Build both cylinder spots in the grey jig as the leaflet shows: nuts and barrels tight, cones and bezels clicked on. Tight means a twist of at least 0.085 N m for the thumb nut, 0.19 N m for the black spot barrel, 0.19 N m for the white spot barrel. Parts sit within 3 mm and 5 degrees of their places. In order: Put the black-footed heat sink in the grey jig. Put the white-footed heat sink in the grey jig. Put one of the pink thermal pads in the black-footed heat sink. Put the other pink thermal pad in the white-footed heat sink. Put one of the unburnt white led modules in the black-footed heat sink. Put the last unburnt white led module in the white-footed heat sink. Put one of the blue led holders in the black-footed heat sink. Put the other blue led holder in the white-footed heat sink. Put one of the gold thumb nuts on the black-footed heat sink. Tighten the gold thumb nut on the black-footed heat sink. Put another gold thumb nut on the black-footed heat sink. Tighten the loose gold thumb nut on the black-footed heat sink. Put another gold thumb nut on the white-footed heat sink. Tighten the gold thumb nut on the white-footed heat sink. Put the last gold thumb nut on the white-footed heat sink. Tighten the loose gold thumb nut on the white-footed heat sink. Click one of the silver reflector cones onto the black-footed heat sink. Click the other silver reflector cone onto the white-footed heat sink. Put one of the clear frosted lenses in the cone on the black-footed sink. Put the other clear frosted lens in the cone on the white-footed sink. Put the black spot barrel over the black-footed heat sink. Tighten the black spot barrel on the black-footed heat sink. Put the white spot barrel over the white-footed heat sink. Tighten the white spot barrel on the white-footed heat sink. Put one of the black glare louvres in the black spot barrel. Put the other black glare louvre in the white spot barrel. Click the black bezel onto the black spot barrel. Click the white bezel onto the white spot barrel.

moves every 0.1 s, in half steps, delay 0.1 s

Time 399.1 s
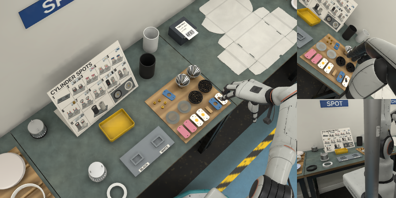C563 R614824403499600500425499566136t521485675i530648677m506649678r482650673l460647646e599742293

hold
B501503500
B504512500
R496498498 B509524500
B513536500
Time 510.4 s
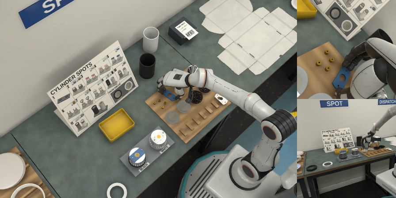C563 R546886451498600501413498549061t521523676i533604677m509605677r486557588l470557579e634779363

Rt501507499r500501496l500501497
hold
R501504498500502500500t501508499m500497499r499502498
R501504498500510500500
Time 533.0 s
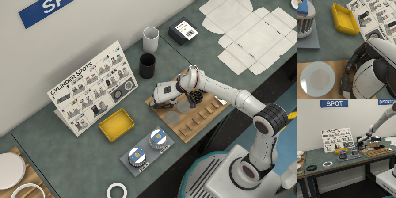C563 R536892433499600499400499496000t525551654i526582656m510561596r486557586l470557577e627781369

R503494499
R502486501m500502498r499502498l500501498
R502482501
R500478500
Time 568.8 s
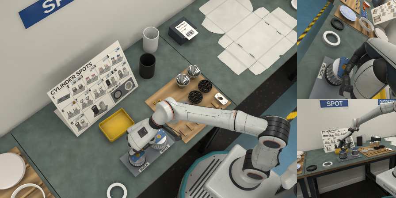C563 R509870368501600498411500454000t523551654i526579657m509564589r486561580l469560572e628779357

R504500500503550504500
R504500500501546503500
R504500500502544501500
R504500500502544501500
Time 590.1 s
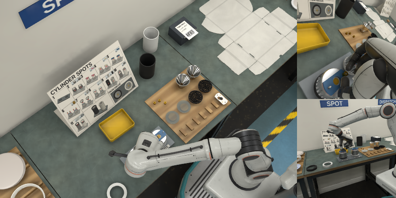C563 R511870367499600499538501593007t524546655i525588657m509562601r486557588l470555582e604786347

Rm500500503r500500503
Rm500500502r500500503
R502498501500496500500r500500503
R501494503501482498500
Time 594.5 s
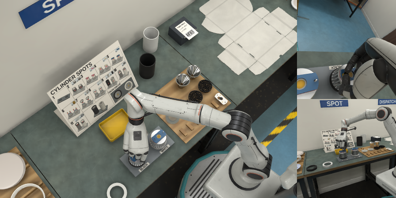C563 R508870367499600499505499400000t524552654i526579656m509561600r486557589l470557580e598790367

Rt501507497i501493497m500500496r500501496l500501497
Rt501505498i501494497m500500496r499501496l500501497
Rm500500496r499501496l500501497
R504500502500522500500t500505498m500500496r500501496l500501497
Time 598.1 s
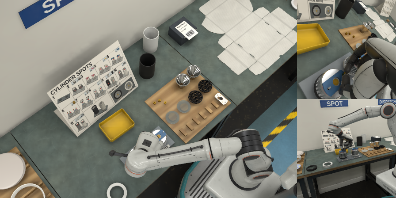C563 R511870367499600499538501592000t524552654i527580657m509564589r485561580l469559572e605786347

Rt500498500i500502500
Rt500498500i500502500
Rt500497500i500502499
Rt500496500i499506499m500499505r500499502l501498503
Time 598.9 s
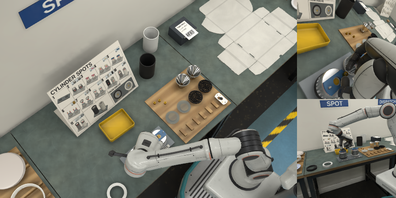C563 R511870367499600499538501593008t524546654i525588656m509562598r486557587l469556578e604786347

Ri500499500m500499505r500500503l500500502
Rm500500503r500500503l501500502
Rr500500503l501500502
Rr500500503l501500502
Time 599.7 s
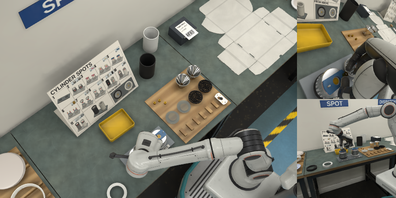C563 R511870367501600500527500596007t524546654i525588656m509562605r486557594l469556584e606785347

R503496504499420502500l501500500
R503496504499414502500
R501496503498414504500
R501496503498414504500
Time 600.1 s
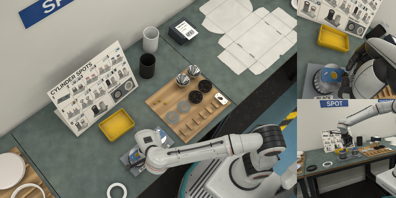C563 R511869368502600500467501595007t524546654i525587656m509562605r486557594l470556584e622780349

R501496503498418504500
R502496501498430504500
R504496502498438504500
R503496504498444504500
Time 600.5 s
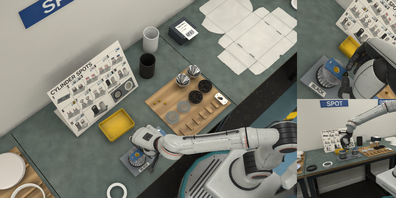C563 R510869368502600500420502560007t524546654i525587656m509562605r486557594l470556584e637778352

R500496504498452504500
R500498504498456504500
R500496504498458504500
R500496504498460504500
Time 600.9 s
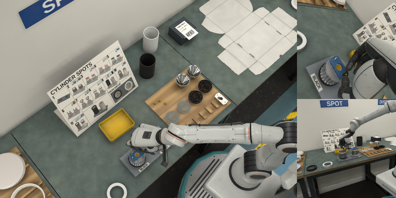C563 R510869368502600500404501526007t524546654i525587656m509562605r486557594l470556584e641778352

R499498502499458502500
R499500502497458501500
R499498502497458501500
R501498503497456501500
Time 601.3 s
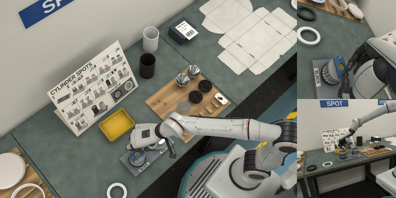C563 R509869368501600500400501494007t524546654i525587656m509562605r486557594l470556584e640778352

R502500501498452499500
R499498502498448499500
R498498499496446500500
R498498499496438500500
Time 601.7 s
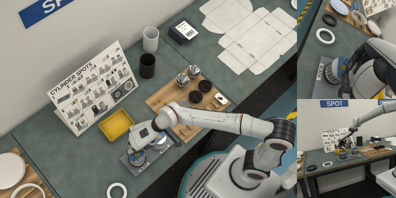C563 R509869368500600501410501457007t524546654i525587656m509562605r486557594l470556584e633778354

R500498500498428499500
R500500500499420497500
R500500500497416496500
R500500500497414496500
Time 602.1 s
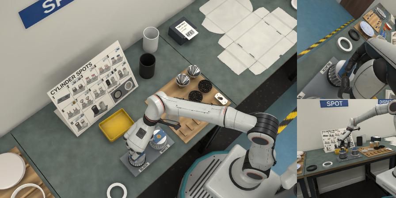C563 R509869367499600501446500416007t524546654i525587656m509562605r486557594l470556584e619781360

R501500498497414496500
R501504498497432496500
R500508500499458497500t500501500i500499500
R503506499499478497500t500505500i500495500
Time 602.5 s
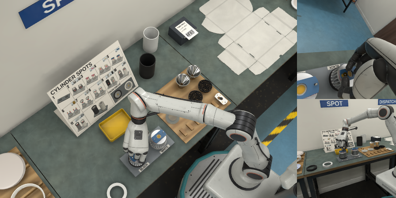C563 R508869367498600500499500400007t524546654i525587656m509562605r486557594l470556584e602788366

hold
Ri500495500
Rt500498500i500495500
Rt500497500i500495500
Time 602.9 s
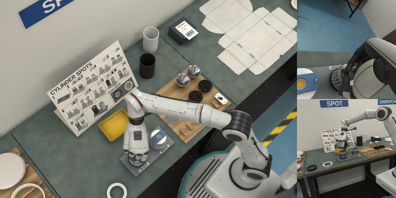C563 R508870367499600499505499400001t524550654i525582657m509562605r486557594l470556584e599790367

Rt500499500i500499499
Rt501506498i501495497m500500498r500500498l500500498
R504498502t501509497i501493496m500499495r500500496l501500496
Rt501506497i501495497r500500496
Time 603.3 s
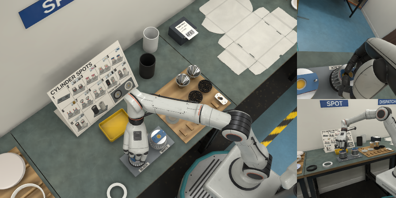C563 R508870367499600499505499400000t524550654i526579656m509562604r486557592l470556583e598791367

Rt501506498i501494497m500500495r500500496l501501496
Rt501507498m500500495r500500496l501501496
R504498502500524500500i501493497m500500496r500501496
R504498502500558500500m500500496r500501496l500501497
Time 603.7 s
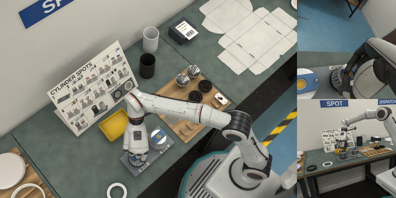C563 R508870367499600499503499400000t524551654i526579656m509561597r486557587l471557578e598791367

R505498503499576502500t501505498i501495498m500500496r499501496l500501497
R505498503499580502500m500501497r499501497l500501498
R505498504501580503500m500501499r499502499
R505498503501580503500m500501501r500502501l500500501
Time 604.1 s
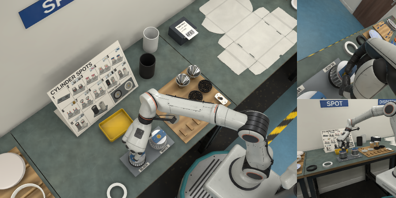C563 R509870368501600499449500414000t523551654i526579656m510562592r486558583l470558575e612784363

R506498501500578504500m500500503l500499502
R506498501502574505500r500500502
R506498501502568505500
R504498500503558504500l501500501
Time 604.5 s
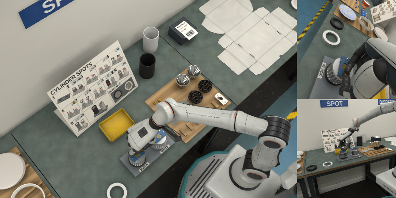C563 R509870368501600499411500455000t523551654i526579656m510562595r486559585l469557576e628779356

R504498500501550503500
R504500500501546503500
R504500500502544501500
R504498500502542501500
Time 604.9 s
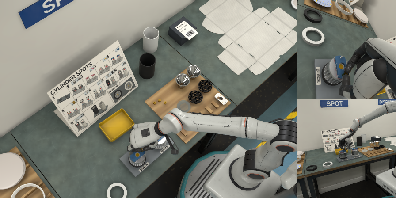C563 R510870368500600498400500492000t523551654i526579656m510562595r486559585l470557577e638778353

R503498499502542501500
R503498499502536501500
R503498499502520501500
hold
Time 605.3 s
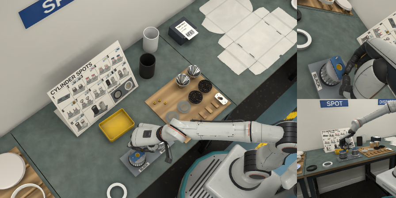C563 R510870368500600498402500521000t523551654i526579656m510562595r486559585l470557577e642778352

R502500501502500501500t503506498i501494497m499500501
hold
Rm500501500r500500499l500500499
R502500501500506500500t502506498m500501499
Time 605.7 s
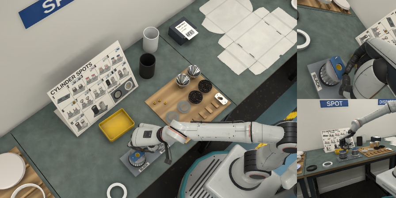C563 R510870368499600499402499522000t524551654i526579656m509562596r486559585l470557577e642778352

R503500499500522500500i501493497m500500498r500501498
R503500499500536500500t502507498
R503500499500542500500t502508497i501492496m500500499
R503502499501550498500t503509497i502491496
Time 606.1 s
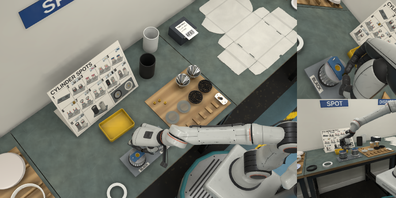C563 R510870368499600499408500540000t523551654i526579657m509562594r486560583l469557576e642778352

R503502499501556498500t503509496
R500500500500542500500t503510496i502490495
R500500500502518501500l501501499
Rt503511495i501489494m500500499
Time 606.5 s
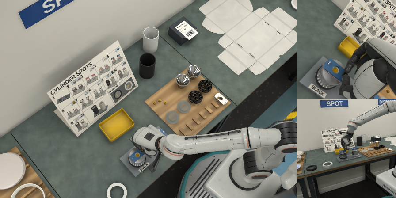C563 R510870368498600499426500568000t523552654i527579657m509563593r486560583l469557576e639778352

R503502499501500498500
Rt504512495i502488494r499500498l500500499
Rt504513494i502488493m500501499
R502500501500516500500
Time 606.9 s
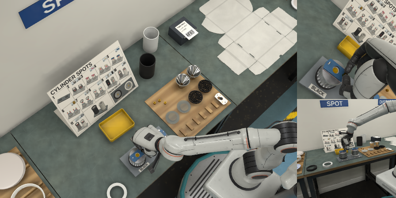C563 R510870368499600499427500568000t523552654i526579657m509563593r486560582l469558575e639778352

R503502499500544500500t504514494i503487493m500501498r500501498l500501499
R503500499499562497500i503486492
R501500498499568497500
R501502498501554498500
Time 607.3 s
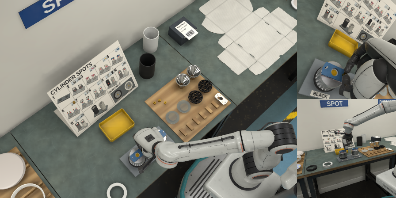C563 R511870368499600499454500589000t523552654i527579657m509564591r486560580l469559573e633778351

R501502498501526498500
Rt504514493m500500499r500501499l501500499
hold
hold
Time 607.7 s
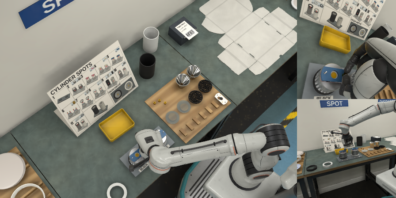C563 R511870368499600499471500596000t523552654i527579657m509564590r486561580l469559573e625779350

R503502499500528500500
R504502497500558500500
R502500496499568497500
R499502497499564497500t504511495i502489494
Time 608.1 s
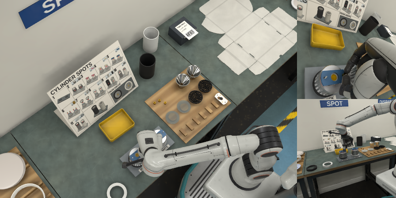C563 R511870368498600500498500600000t523552654i527579657m509564590r486561580l469559572e620781349

R501502498499540497500t501504498i500496498
R503502499499514497500t501499500i499500500
Rt501498500i500501500
R500500500500500500500t501497500i500502500
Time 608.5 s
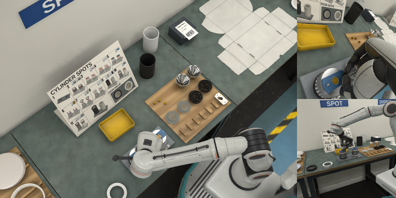C563 R511870367499600500522501597000t522551654i526580657m509564590r486561580l469559572e610784347

Rt501497500i500503500
R502500501t500495500i499507500m500499502r500499502l500499502
Rt501497500i499507499m500499508r500500505
Ri499505499m500498510r500499506l501497507
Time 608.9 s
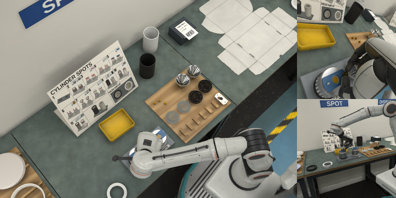C563 R511870367499600500522501597007t523547654i526585657m509563591r486560581l469559574e609784347

Ri499501500m500499510r500499504l501499504
Ri500499500m500500507r500496506l500499503
Rm500500503r500497505l500500502
Ri500499500m500500503r500498505
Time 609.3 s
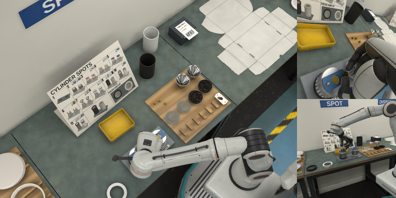C563 R511870367499600500522501597008t524546654i525588657m509562603r486557589l469556579e609784347

Rr500500503l501500502
Rr500500503l501500502
R502498501500498500500l500500502
R502494501500484500500l500500503
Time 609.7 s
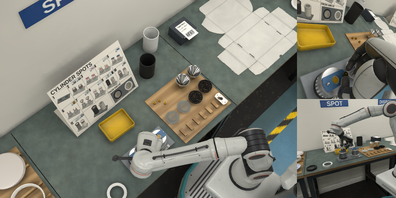C563 R511870367499600500522501598008t524546654i525588657m509561605r486557593l470556582e609784347

R502490501499468497500
R503492504501444498500
R503496504500426500500l501499501
R504496502499420502500
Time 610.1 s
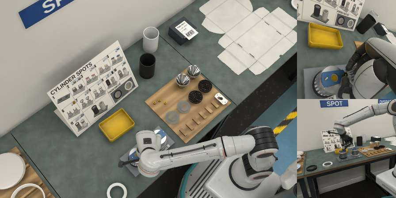C563 R511869368501600500490500599008t524546654i525588657m509561605r486557594l469556584e616782348

R501496503498418504500
R501498503498416504500
R502496501498420504500
R502496501498432504500
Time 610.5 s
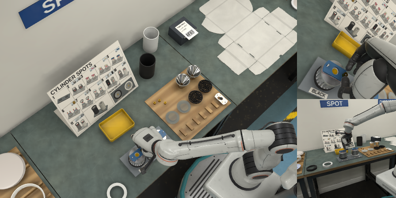C563 R510869368502600500433501574008t524546654i525588657m509561605r486556594l470555585e633778351

R501496503498442504500
R501496503498448504500
R501496503498454504500
R501496503496456503500
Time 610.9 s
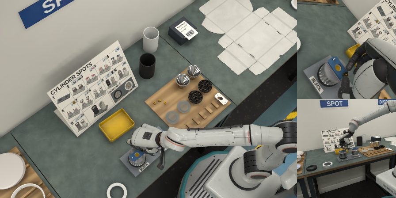C563 R510869368502600501407501538008t524546654i525588657m509561605r486556594l470555585e641778352

R501498503497458501500
R500498504499458502500
R499498502497458501500
R499498502497458501500
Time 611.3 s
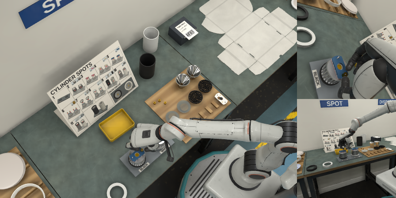C563 R510869368501600501400501505008t524546654i525588657m509561605r486556594l470555585e641778352

R499498502497458501500
R500500500497456501500
R500498500497450501500
R500498500496444498500
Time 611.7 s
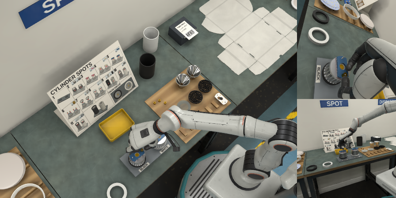C563 R509869368500600501404500472008t524546654i525588657m509561605r486556594l470555585e636778353

R498498499496438498500
R499500497496430498500
R501500498496422498500
R500500500496420498500
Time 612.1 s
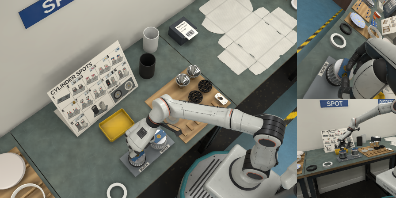C563 R509869368500600501430500429008t524546654i525588657m509561605r486556594l470555585e625780358

R500500500497418496500
R501500498497418496500
R502500496497424496500
R501504498499446497500
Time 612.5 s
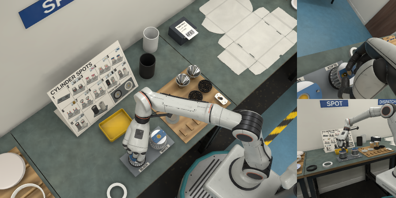C563 R509869367498600500484500401008t524546654i525588657m509561605r486556594l470555585e607786365

R501508498499468497500
R503504499499486497500
hold
hold
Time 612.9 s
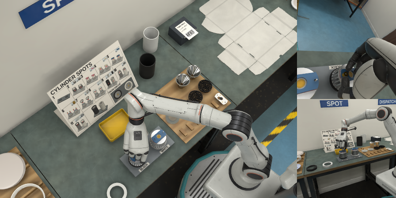C563 R508870367498600499506499400008t524546654i525588657m509561605r486556594l470555585e599790367

Rt500503500i500496500
Rt500505500i500495500
Ri500495500
Ri501495500
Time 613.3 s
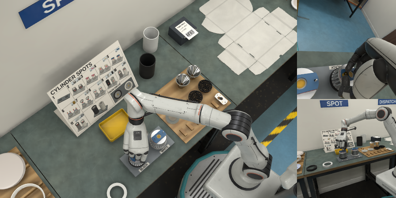C563 R508870367499600499506499400002t524549654i525584657m509561605r486556594l470555585e598791367

Rt501502501i501495500
Rt501503501i501494500
Rt500500499i500498499
Rt501505496i501494495m500500497r500501497l500501498
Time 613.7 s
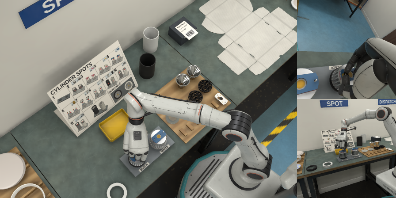C563 R508870367499600499505499400000t524551655i526580658m509561605r486556594l470555585e598791367

Rt501511494i502489493m500499495r500500496l501500496
Rt502513494i503487493r500500496l501501496
Rt501512495i502488494m500500495r500500496l501501496
R504498500500508500500t501514494i502486493m500500495r500500496l501501496
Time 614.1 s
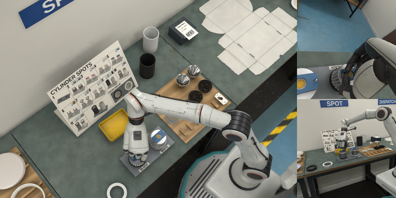C563 R508870367499600499505499400000t525552654i527579656m509561600r486557590l470556581e598791367

R504500502500534500500m500500496r500500496
R504500502500558500500m500500496r500501496l500501497
R504500502499568502500t503515493m500500496r500501496l500500497
R503500504499562502500m500500496r499501496l500501497
